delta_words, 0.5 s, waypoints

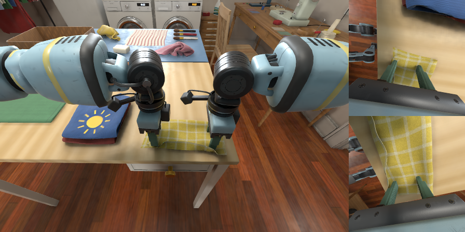R 112 357 235, 0 100 -2, 7 2 100, 50. L -56 357 246, 0 100 -3, 7 3 100, 51. Base. Camera 1172, 0 74 67, 100 0 0

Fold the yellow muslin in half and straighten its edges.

R down 2 near 10 tipaway 0 open 16 L left 1 down 2 near 9 tipaway 0 open 14 B500500500
